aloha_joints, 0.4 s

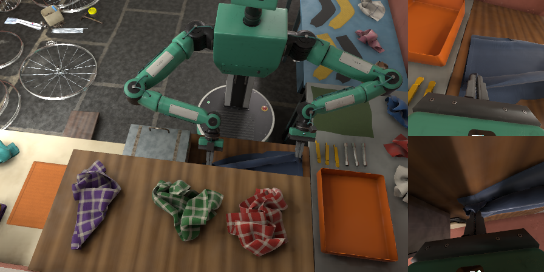R joints 82 38 -97 118 -150 79 -89, 623 -116 49, 74 1 -67, 0 100 1, 3. L joints 81 71 -98 138 28 -68 82, 530 288 66, 74 0 -67, 0 -100 1, 4. Torso joints 492. Base. Camera 1123 -60 1277, -46 -7 -88, -14 99 -1
[1.420, 1.235, -1.709, 2.405, 0.483, -1.185, 1.432, 0.03, 1.428, 0.655, -1.695, 2.066, -2.617, 1.374, -1.561, 0.02, 0.492, 0.000, 0.000, 0.000]

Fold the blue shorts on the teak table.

[1.383, 1.245, -1.769, 2.425, 0.416, -1.175, 1.474, 0.02, 1.410, 0.649, -1.703, 2.063, -2.618, 1.382, -1.549, 0.02, 0.493, 0.000, 0.000, 0.000]
